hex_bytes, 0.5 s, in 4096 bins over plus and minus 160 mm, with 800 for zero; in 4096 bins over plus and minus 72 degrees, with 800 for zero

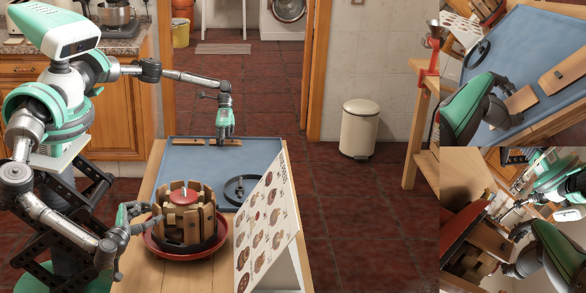R -197 876 1279, 80 -3 59, -59 1 80, 50, tips 15 12 124, 24 77 126, 6 77 126, -10 42 56, -22 41 51. L 0 1008 1991, 0 100 -1, 6 1 100, 39, tips 16 -19 124, 23 -73 125, 6 -73 125, -10 -40 64, -21 -39 57. Base. Camera 1030, 0 46 89, 100 0 0

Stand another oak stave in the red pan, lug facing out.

5B977785790B8488497A080682B8008008008008008008008027FD85780A7FD84A83960A68E7CC79B81EC0C7F283F81E8057F080E8037F280F8018007D67FB7F97E0800800800
